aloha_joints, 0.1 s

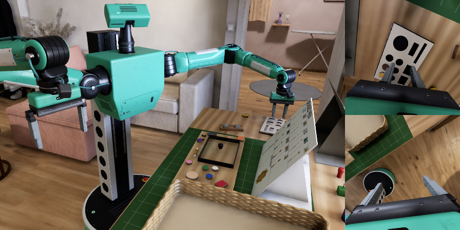R joints 1 112 13 102 115 -98 17, 444 -531 305, 0 0 -100, 0 -100 0, 110. L joints 105 63 -113 80 98 -81 -46, 624 523 77, 0 0 -100, -88 -48 0, 42. Torso joints 537. Base. Camera 1054 -788 624, -61 68 -40, 74 67 1
[1.824, 1.105, -1.970, 1.399, 1.715, -1.419, -0.805, 0.38, 0.023, 1.962, 0.225, 1.788, 2.011, -1.711, 0.289, 1.00, 0.537, 0.000, 0.000, 0.000]

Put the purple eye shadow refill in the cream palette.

[1.841, 1.121, -1.967, 1.561, 1.695, -1.427, -0.667, 0.38, 0.021, 1.962, 0.225, 1.787, 2.011, -1.710, 0.289, 1.00, 0.537, 0.000, 0.000, 0.000]
